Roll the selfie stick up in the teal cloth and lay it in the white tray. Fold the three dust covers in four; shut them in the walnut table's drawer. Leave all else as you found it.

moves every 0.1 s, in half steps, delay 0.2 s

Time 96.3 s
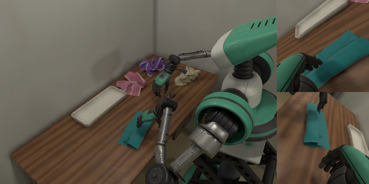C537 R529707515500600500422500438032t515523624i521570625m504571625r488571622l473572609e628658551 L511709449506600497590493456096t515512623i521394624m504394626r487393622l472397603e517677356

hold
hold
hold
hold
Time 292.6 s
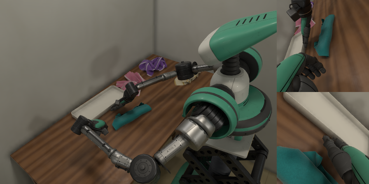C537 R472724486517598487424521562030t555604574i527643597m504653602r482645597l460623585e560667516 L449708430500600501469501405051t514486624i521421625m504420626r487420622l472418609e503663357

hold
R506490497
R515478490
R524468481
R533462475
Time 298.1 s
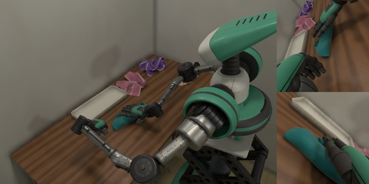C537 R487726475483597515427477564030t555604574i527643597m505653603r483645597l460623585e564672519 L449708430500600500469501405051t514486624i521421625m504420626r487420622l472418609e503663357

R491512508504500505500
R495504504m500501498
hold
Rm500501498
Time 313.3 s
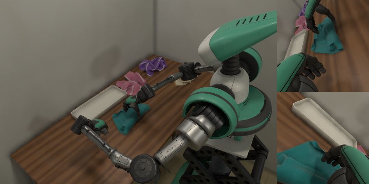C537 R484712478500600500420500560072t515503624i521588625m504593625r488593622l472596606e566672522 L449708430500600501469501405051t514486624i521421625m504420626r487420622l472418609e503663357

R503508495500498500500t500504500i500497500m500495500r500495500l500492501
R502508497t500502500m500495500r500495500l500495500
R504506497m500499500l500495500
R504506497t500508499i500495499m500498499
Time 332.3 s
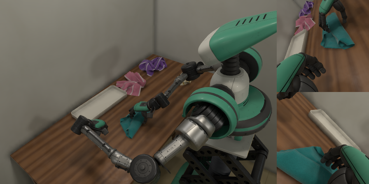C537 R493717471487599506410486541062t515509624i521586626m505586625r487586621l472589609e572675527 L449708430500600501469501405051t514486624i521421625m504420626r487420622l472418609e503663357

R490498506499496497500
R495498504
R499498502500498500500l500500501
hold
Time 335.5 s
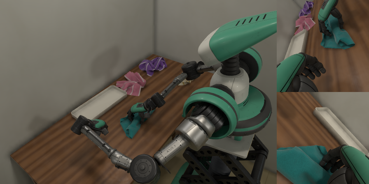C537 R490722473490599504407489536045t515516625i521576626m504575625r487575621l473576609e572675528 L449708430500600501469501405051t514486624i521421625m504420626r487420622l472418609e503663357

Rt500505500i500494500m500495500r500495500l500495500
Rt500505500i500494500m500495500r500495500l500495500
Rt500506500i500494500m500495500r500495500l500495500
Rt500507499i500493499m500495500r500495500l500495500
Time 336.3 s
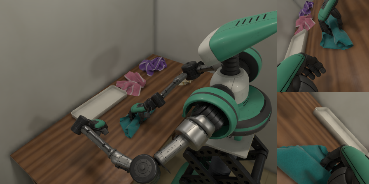C537 R490722473490599504407489536030t515520625i521566627m504564626r487562621l473564609e572675528 L449708430500600501469501405051t514486624i521421625m504420626r487420622l472418609e503663357

Rt500504500m500493499r500495500l500495500
Rm500491498r500494500l500495500
Rt500508499i500497499m500495498r500496499l500499500
Rt501519497i499492498m501493497r500497499l500499500
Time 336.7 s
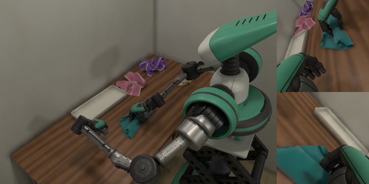C537 R489722473490599504407489536030t515517625i521564626m504561627r487558622l473557609e572675528 L449708430500600501469501405051t514486624i521421625m504420626r487420622l472418609e503663357

Rt501529493i499487496m501491495r501497499
Rt502534491i499484495m501489495
Rt501529493i500487496m501491496
Rt500522496i500490497m501492497r500496498
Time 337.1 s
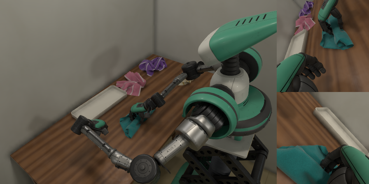C537 R490722473490599504407489536029t516517625i521563626m504559627r487556622l473555609e572675528 L449708430500600501469501405051t514486624i521421625m504420626r487420622l472418609e503663357

Rt500524495i500489497m500491497l500499500
R500502500t500527494i499487496m500490496
Rt500530493i499486496r501496498
Rt500533491i499485495m501489495
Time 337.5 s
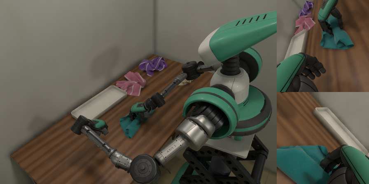C537 R490722473490599504407489536029t517517625i521562626m504559627r487556622l473554609e572675528 L449708430500600501469501405051t514486624i521421625m504420626r487420622l472418609e503663357

Rt501535490i500484494r501495498
Rm501488495r501496498
hold
hold
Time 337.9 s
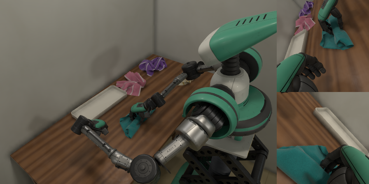C537 R490722472490599504407489536028t518517625i521562626m503559627r487556622l473554609e572675528 L449708430500600501469501405051t514486624i521421625m504420626r487420622l472418609e503663357

Ri499484495l500499500
Rt499535490i499483494m501487495
hold
Rt499536490l500499500
Ri499483494
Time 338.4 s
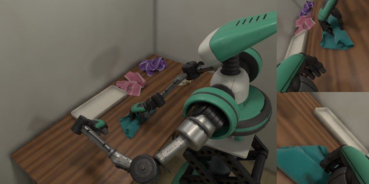C537 R490722472490599504407489536028t519517625i521562626m503559627r487556622l473553609e572675528 L449708430500600501469501405051t514486624i521421625m504420626r487420622l472418609e503663357

Rr501496498
Ri499483494m501487494l500499500
hold
Rm501486494r500496499
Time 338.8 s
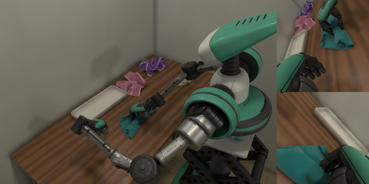C537 R490722473490599504407490536028t520517625i521561626m503559627r487557622l473553609e572675528 L449708430500600501469501405051t514486624i521421625m504420626r487420622l472418609e503663357

hold
R500502500l500499500
R502498501t498537490
R503492499i499483494
R504484497498500499500
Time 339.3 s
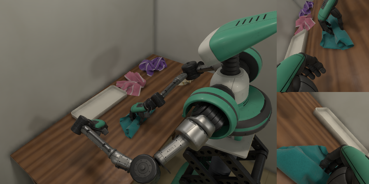C537 R490722473490599504407489536028t520517625i522561626m502559627r487557622l473552609e572675528 L449708430500600501469501405051t514486624i521421625m504420626r487420622l472418609e503663357

R505480496497500496500i498482494r501496498
R504478497496502491500i498482494
R503480495494502485500t498537489
R503482495493502480500i500481493m502485494l500499500e485484494
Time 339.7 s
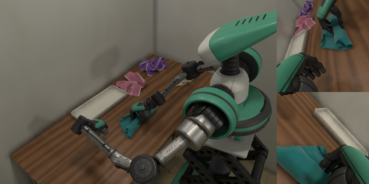C537 R490720472491600503407491536028t520517625i521562626m502559628r487557622l473551609e572675529 L449708430500600501469501405051t514486624i521421625m504420626r487420622l472418609e503663357

R506486494490504476500
R505486496490504474500t498537489
R508490493489502471500t497534491i499482494m503486494r500497499
R508492493488502473500t498537489i499480493m503485493
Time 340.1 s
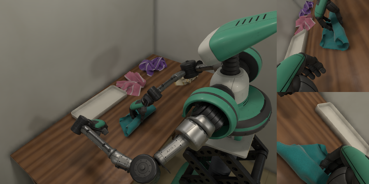C537 R492716471505600498408506538028t520518625i521562627m502559628r488556622l473551609e569672527 L449708430500600501469501405051t514486624i521421625m504420626r487420622l472418609e503663357

R508496493488502473500m502484493
R509500492490500474500t497533492i498482494m501485494
R509504492490500474500t497526494i498485495m501487494r500498499l500499500
R508504493491500479500t497529493i498484495m502486494
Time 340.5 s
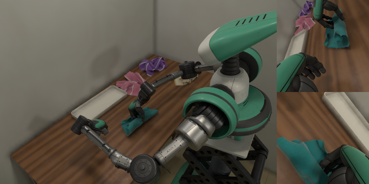C537 R494715469526596489412528538028t520518625i523563627m503560629r487556622l473550609e566671524 L449708430500600500469501405051t514486624i521421625m504420626r487420622l472418609e503663357

R506502494493500484500t498531492i499482494
R504500497496500491500t498534491i498481494m501484493
R503500499498500495500t498535490i498480493r501497499
Rt499537489i498479492m501483492
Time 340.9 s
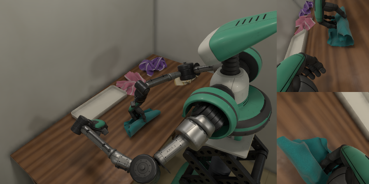C537 R496715467541590482417544535028t520518626i522563627m504560629r487556621l473550609e564671520 L449708430500600500469501405051t514486624i521421625m504420626r487420622l472418609e503663357

Rt499537489
Ri500478492
hold
Rt498536490i500479493
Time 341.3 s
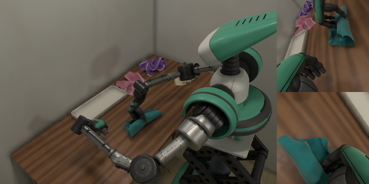C537 R497716467543588482419547535028t519519626i519563627m502560629r488555621l473549609e564671519 L449708430500600501469501405051t514486624i521421625m504420626r487420622l472418609e503663357

Rt497528494i500484495m502486494r500499500
Rt497524495i500485496m502487494
hold
Rt497526494i500485495m501486494r500498499
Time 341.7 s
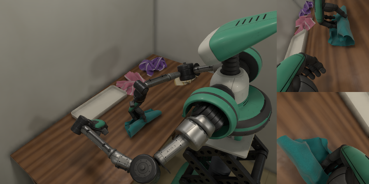C537 R497716467543589482419547535028t519518626i520563627m503560629r488555622l473549609e564671519 L449708430500600501469501405051t514486624i521421625m504420626r487420622l472418609e503663357

Rt497524495
Ri500486495m500487494
Rt498525495
Rt499524495
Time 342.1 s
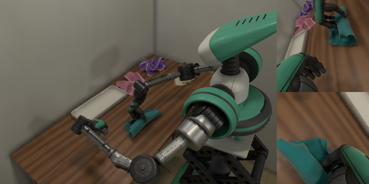C537 R497716467543588482419547535028t518518626i521562627m504560629r488555621l473549609e564671519 L449708430500600501469501405051t514486624i521421625m504420626r487420622l472418609e503663357

hold
hold
hold
R503502499500498500500
R506506497
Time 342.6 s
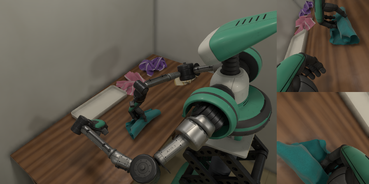C537 R497716467543589482419547535029t517517626i522562627m502560629r488554621l473549609e564671519 L449708430500600501469501405051t514486624i521421625m504420626r487420622l472418609e503663357

R508508493500496500500
R508510493500494500500
R507512495500494500500
R504512497t499528494i499485495m502486494
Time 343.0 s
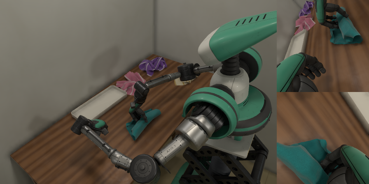C537 R498717467543589483418546533029t517517626i522562627m502560629r488554621l473549609e564672520 L449708430500600501469501405051t514486624i521421625m504420626r487420622l472418609e503663357

R500512500498498499500t499530493i499484495
R496512503t500533491i499483494m502485493
R496510503500500500500t500535491i498481494m502484493
R498508503t500538489i498480493r500498499e498496503
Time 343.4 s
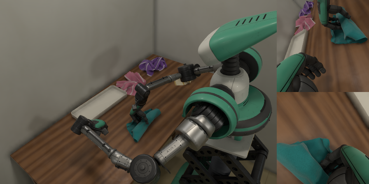C537 R499720466544588484417547530028t518517626i522562627m503559629r488555621l473549609e565673519 L449708430500600501469501405051t514486624i521421625m504420626r487420622l472418609e503663357

Rt500540489m501484493
Rt500540488
R499504502
Ri498480492
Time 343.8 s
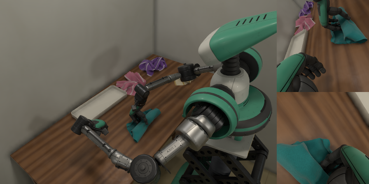C537 R498721466544588484417547530028t518516626i522561627m504558629r487555621l473549609e564673520 L449708430500600501469501405051t514486624i521421625m504420626r487420622l472418609e503664357

hold
hold
Rm502484492
Ri499480493m502484493
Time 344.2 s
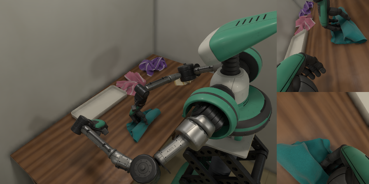C537 R498721466544588484417547530028t518516626i521561627m503558629r487555621l473549609e564673520 L449708430500600501469501405051t514486624i521421625m504420626r487420622l472418609e503663357

Rt499531493i500489496m501493495r500504500l498507501
Rt497513497i501507499m499509497r500514501l497519502
R501500503t497499498i501515499m499517497r500518501l499526501
R499498502t497495498i500517498m500514497r500520500l501521499
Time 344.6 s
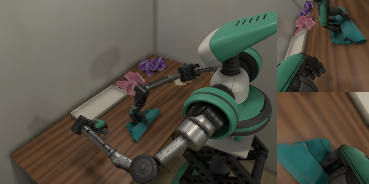C537 R498721466544588484417547530029t518517626i520561627m505559629r487556621l472551610e564673520 L449708430500600501469501405051t514486624i521421625m504420626r487420622l472418609e503663357

R499496502t498491499i500514498m500514498r500512500
R499494502t499495500i500506499m500507499r500507500l501508498
Ri500501500m500504500r500502500l501505499
R500496500t500501501
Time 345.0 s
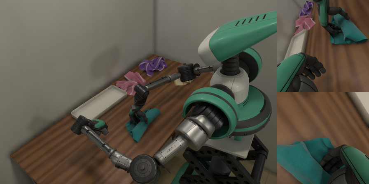C537 R498721467544588484417547530048t515515624i521579625m504576625r487578622l472577610e564672520 L449708430500600501469501405051t514486624i521421625m504420626r487420622l472418609e503664357

hold
Ri500499500
hold
hold
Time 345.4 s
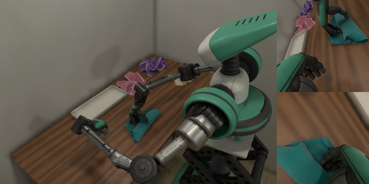C537 R498720467544588484417547530051t515514625i521580625m504580625r487580622l473582609e564672520 L449708430500600501469501405051t514486624i521421625m504420626r487420622l472418609e503663357

R500492500502502505500
R500484500504502514500
R502476501509504521500
R504470500511506525500
R509472496512508527500
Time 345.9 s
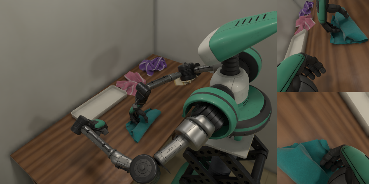C537 R497718467538592485414540533050t515514625i521579625m504580625r487580622l473582609e565672521 L449708430500600501469501405051t514486624i521421625m504420626r487420622l472418609e503663357

R514480492512508527500
R521490487514508528500
R526494482514508528500
R530498480514508528500
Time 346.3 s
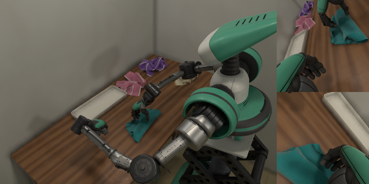C537 R499713466514599494410515542050t515514625i521579625m504580625r487580622l473582609e568672525 L449708430500600501469501405051t514486624i521421625m504420626r487420622l472418609e503663357

R530500480514508528500
R526500482511506525500e500502496
R521498487508504518500
R514498492505502512500
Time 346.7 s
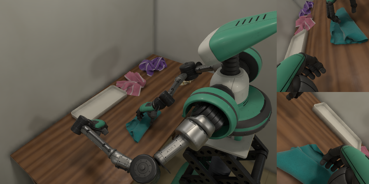C537 R504713462495600503412495547050t515514625i521579625m504580625r487580622l473582609e569674525 L449708430500600501469501405051t514486624i521421625m504420626r487420622l472418609e503663357

R507502495503502506500
hold
hold
hold
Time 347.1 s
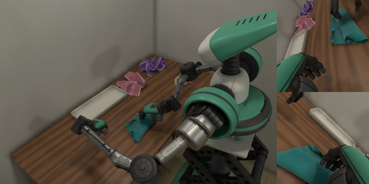C537 R506713461487599507414486548050t515514625i521579625m504580625r487580622l473582609e568674524 L449708430500600501469501405051t514486624i521421625m504420626r487420622l472418609e503663357

R499500502499500497500t500497499i500503500m500503500r500503500l500503500
R494500506498498495500t500491499i500509500m500508500r500509500l500509500
R490502510496498491500t500486500i500514500m500513500r500514500l500512498
R486504513494500490500t500485500i500515500m500514500r500515500l500511497
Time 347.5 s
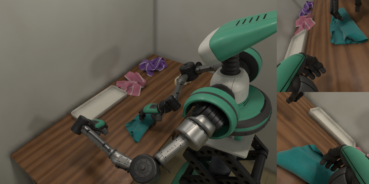C537 R506713461489599506413487548053t515513624i521581625m504581625r487581622l473584609e568674524 L449708430500600501469501405051t514486624i521421625m504420626r487420622l472418609e503663357

R486506513492500489500l500507497
R488506514494498490500i500504500
R490510510495498493500
R494514506498500495500
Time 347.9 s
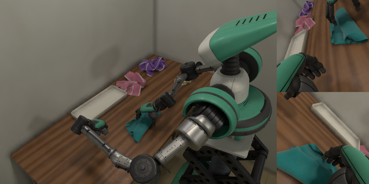C537 R503714464496600502412496548085t515497624i521597625m504596625r487598622l473596606e569674525 L449708430500600501469501405051t514486624i521421625m504420626r487420622l472418609e503663357

R498518503499500497500
R500520500
R500522500
R500520500
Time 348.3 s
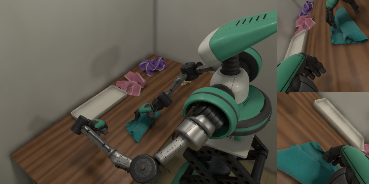C537 R502717465500600500412500547086t514496624i521597625m504597625r487598622l473598606e570675525 L449708430500600501469501405051t514486624i521421625m504420626r487420622l472418609e503663357

R500514500e499498502
R500510500
R500506500
R500504500
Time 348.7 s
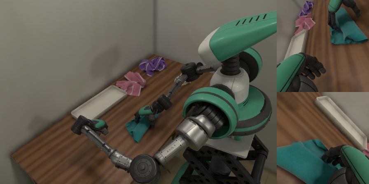C537 R502721465500600500412500547086t514496624i521597625m504597625r487598622l473598606e571676525 L449708430500600501469501405051t514486624i521421625m504420626r487420622l472418609e503663357

hold
hold
hold
R505498498
R509498496
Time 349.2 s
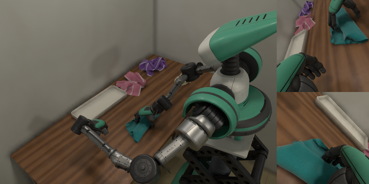C537 R502722465500600500412500547086t514496624i521597625m504597625r487598622l473598606e571676525 L449708430500600501469501405051t514486624i521421625m504420626r487420622l472418609e503663357

R513500493
R517500491
R517500491
R515500490
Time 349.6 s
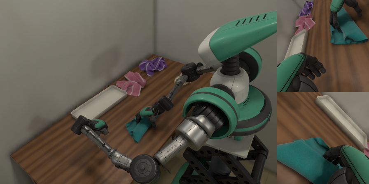C537 R504722464499600500412499547086t514496624i521597625m504597625r487598622l473598606e571676525 L449708430500600501469501405051t514486624i521421625m504420626r487420622l472418609e503663357

R515500490
R517500491
R516500493
R516500493
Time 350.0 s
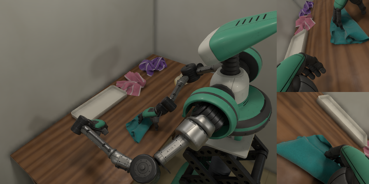C537 R508722461499600500412499547086t514496624i521597625m504597625r487598622l473598606e571677525 L449708430500600501469501405051t514486624i521421625m504420626r487420622l472418609e503663357

R517498491
R516498493
R511500492
R507500495m500500501
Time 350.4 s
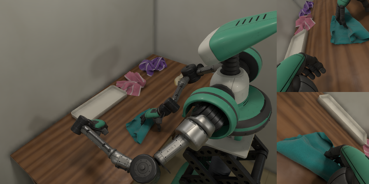C537 R511722460499600500412499547086t514496624i521597625m504598625r487598622l473598606e572678525 L449708430500600501469501405051t514486624i521421625m504420626r487420622l472418609e503663357

R506500497
R503500499
Rm500499500
hold
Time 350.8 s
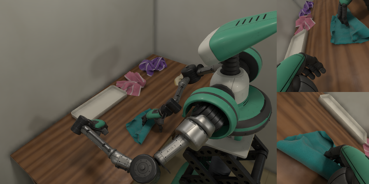C537 R513722459500600500412500547087t514496624i521597625m504598626r487598622l473598606e572679524 L449708430500600501469501405051t514486624i521421625m504420626r487420622l472418609e503663357

R500498500
R496494503
R493488508
R493482512499504497500
R494478515497508496500e494488506
